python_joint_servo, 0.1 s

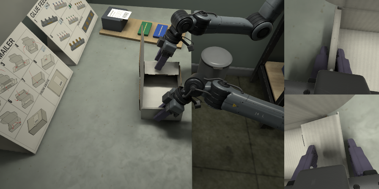R joints 16 -5 -9 91 -7 -83 23, 594 -118 84, 40 13 -91, -8 -98 -17, 58. L joints 21 15 -39 84 2 -65 31, 612 125 31, 60 5 -80, -10 -99 -14, 18. Torso joints 508. Base. Camera 689 629 791, -2 -63 -78, -100 3 0
right.servo_j([0.281, -0.094, -0.149, 1.581, -0.116, -1.448, 0.394])
right.gripper.move(0.058)
left.servo_j([0.373, 0.257, -0.681, 1.472, 0.027, -1.136, 0.533])
left.gripper.move(0.018)
torso.move(0.508)
base.move(0.000, 0.000, 0.000)

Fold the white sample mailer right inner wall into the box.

right.servo_j([0.259, -0.119, -0.106, 1.587, -0.133, -1.421, 0.373])
right.gripper.move(0.050)
left.servo_j([0.392, 0.270, -0.738, 1.461, 0.071, -1.141, 0.534])
left.gripper.move(0.014)
